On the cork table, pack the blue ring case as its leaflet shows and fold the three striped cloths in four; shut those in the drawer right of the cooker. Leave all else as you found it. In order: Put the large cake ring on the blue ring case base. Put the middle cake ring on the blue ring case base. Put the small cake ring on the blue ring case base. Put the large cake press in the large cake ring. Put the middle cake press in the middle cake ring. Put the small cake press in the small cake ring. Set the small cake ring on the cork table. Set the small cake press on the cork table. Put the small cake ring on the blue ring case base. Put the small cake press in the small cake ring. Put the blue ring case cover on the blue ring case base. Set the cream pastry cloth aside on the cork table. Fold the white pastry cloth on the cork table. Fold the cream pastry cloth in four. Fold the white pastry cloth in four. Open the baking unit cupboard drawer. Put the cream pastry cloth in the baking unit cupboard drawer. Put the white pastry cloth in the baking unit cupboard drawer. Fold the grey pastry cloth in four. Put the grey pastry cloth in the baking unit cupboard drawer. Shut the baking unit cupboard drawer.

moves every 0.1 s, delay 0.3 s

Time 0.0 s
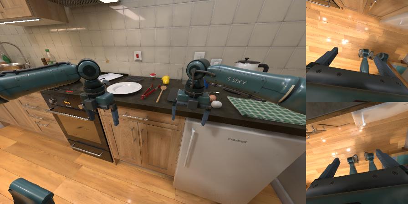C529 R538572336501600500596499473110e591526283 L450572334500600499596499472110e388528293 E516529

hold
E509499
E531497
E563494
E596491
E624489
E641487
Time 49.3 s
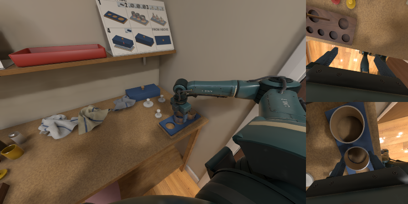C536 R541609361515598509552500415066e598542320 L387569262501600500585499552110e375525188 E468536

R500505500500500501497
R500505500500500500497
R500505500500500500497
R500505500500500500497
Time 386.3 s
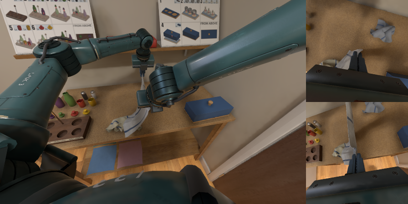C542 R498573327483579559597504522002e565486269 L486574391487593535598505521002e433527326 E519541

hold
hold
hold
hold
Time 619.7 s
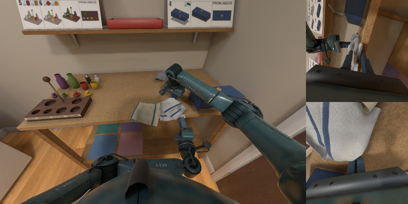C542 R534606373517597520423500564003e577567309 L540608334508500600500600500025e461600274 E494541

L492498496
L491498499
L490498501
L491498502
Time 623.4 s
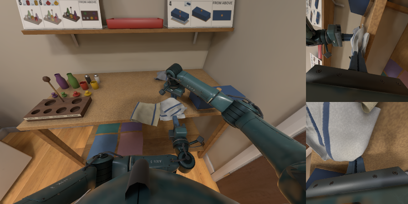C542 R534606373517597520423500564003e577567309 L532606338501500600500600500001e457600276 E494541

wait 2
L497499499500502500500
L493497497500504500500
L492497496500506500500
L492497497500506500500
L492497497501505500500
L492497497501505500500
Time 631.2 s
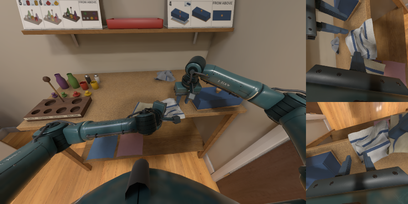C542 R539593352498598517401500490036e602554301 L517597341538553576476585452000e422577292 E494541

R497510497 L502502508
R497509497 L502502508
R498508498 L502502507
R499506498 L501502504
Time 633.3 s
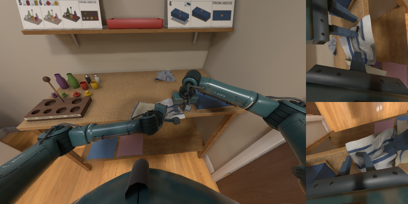C542 R538605349498598517400500490036e603559299 L519604345538553576476585453000e424580291 E494541

L500503501
hold
hold
R500500500500500500495
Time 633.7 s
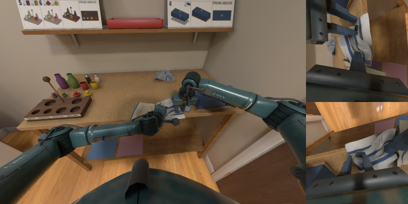C542 R538607349498598517400500490030e602560299 L519606345538553576476585453000e424581291 E494541

hold
R500500500500500500494
R499500500
R499500500500500500494 L500500500
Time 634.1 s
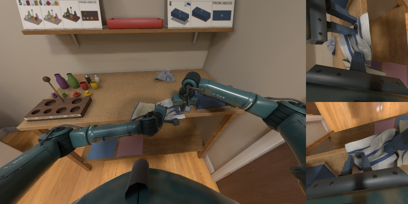C542 R538607349498598517400500490025e602560299 L519607345538553576476585453000e424581291 E494541

hold
hold
hold
R500500500500500500495
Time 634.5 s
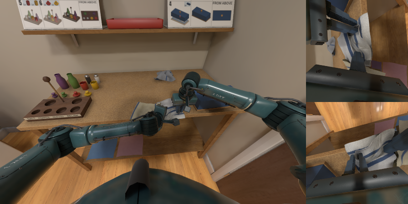C542 R538607349498598517400500490013e602560299 L519607345538553576476585453000e424581291 E494541

hold
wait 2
R500500500500500500495
hold
hold
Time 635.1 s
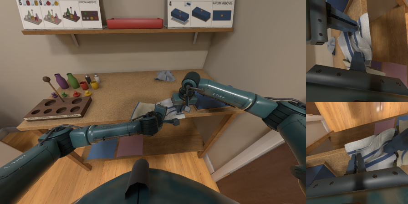C542 R538607349498598517400500490006e602560299 L519607345538553576476585453000e424581291 E494541

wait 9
R500499500 L500501500
R500498500 L500502500
R500497499 L500503500
R501497498 L500503500
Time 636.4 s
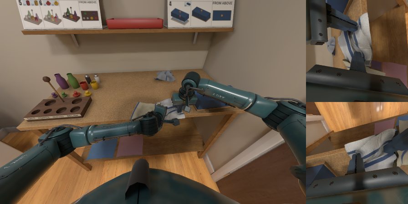C542 R538607349498598517400500490002e602560299 L519607345538553576476585453000e424581291 E494541

R503498498 L500503500
R504498497
R505499495
R506499494 L500503500
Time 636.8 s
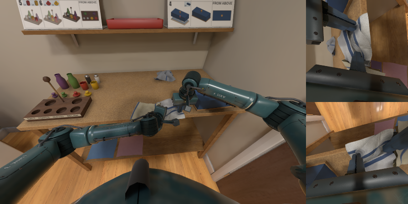C542 R538606349498598518400500490002e603559299 L519607345538553576476585453000e424581291 E494541

R507499494
R507500495
R506500495
R506500495
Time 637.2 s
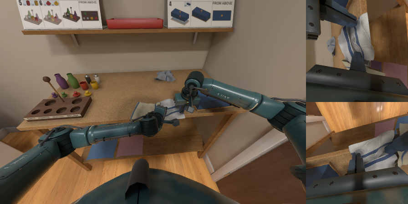C542 R540605347498598518400500490002e605559297 L519607345538553576476585453000e424581291 E494541

R506500495
R506501495
R506500496
R505500497
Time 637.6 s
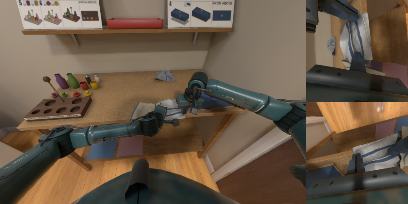C542 R543605344498598517400500490002e608558295 L519607345538552576476585453000e424581291 E494541

R503500498
R502500499
hold
R501500500
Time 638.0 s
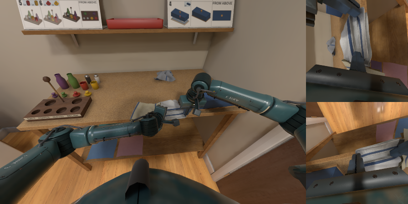C542 R545605343498598517400500490002e610558293 L519607345538552576476585453000e424581291 E494541

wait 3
L499502500
L499502499
L499501499
L499501498
L499501497
L499501496
L498500496
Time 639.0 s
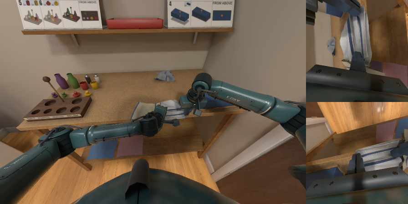C542 R546605343498598517400500490002e610558293 L519607345538553576476585453000e424581290 E494541

L498499496
R500501500 L498496495
L499492495
R499502500 L498489494
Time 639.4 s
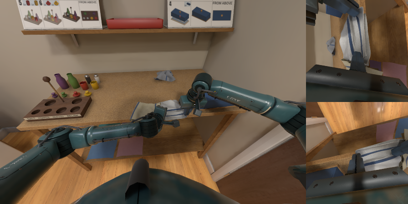C542 R546605343498598517400500490002e610558293 L519607344538553576476585453000e423581290 E494541

R498502500500500500510 L496489492500500500510
R499502500500500500507 L493489489500500500507
R499502500500500500514 L492490486500500500507e491496499
L490491483e490496498
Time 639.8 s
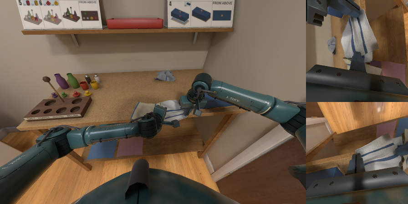C542 R546605343498598517400500490002e610558293 L518604341538553576476585452000e422581290 E494541

R500500500500500500514 L490491481500500500510e490498497
R501497500 L489492481e490499496
R501494500 L489492481500500500505
R501488501 L490493483
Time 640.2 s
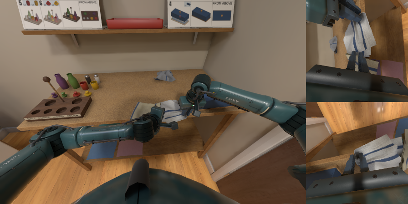C542 R545606343498598517400500490021e610559293 L513599334538553576476585452014e417579289 E494541

R501483502 L492494485
R502477505 L494495490
R503473507 L496497494
R503470511
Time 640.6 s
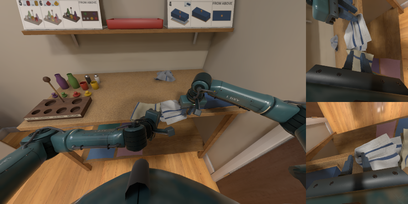C542 R545603343498598518400500490025e610557293 L509596327538553576476585452020e414579288 E494541

R502469515 L500500499
R501471516
R501474515
R501481511
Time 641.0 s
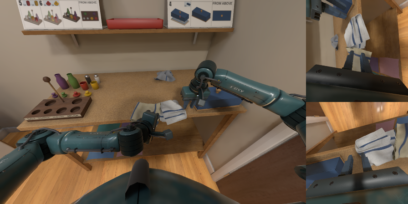C542 R547591347498598517400500490025e608552296 L508595324538553576476585452020e413579287 E494541

R501488507
R501495503
hold
hold
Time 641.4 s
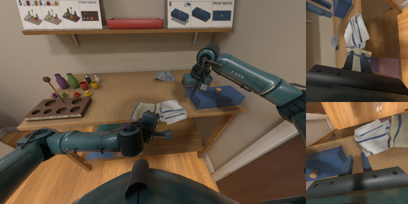C542 R547581352498599517400500490025e606549299 L508595324538553576476585452020e413579287 E494541

R501495491501500500500 L488498498504495499505
R503490482502500500500 L477496495508491497510
R504486477503500500500 L471496492510490497500
R504486478503500500500 L471496493510490497504
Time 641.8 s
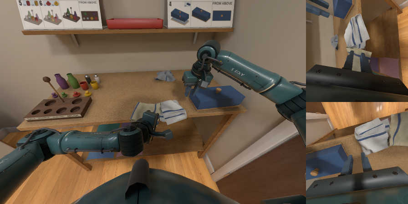C542 R547580352498598517400500490025e606548298 L507595324537553576476585453020e412580286 E494541

R504487478503500500500 L472496493510490497500
R504488478503500501500 L472495493510490497506e486505486
R504489478503500501500 L471496494510490497500
R505490478502500500500 L470498495509490497500
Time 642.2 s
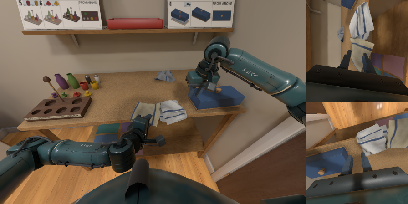C542 R549574343498598522400500490025e612547294 L495593322528540588487592463034e405584279 E494541

R505492478503500500500 L468501496509490498500
R505495478503500500500 L467503498509491500500
R505498478503500500500 L466504500509491500500e481497483
R506500478503500500500e513495483 L466506501509491500503e482496483
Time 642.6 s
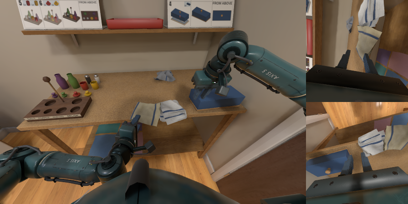C542 R551569334498596526400500490025e617545289 L483592319516526595496597474040e399585272 E494541

R506501478504500501500 L466507501509491500500e484496482
R505500480504500501500 L466506501509491500504e485496482
R503500487 L465506501509491500500e486495483
L468506501508492500500e488496486
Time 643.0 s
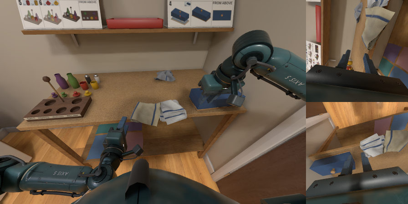C542 R553568324497595532400500490025e622543282 L468594319503513599499599487043e391583264 E494541

L480504501505495500500
L493502500502498500500
L499500500
hold
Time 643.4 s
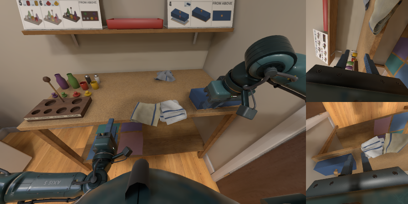C542 R554568320496594534400500490025e624543279 L455596320491501600500600499045e386582258 E494541

hold
B501501502
B503504506
B506507511
B509510516
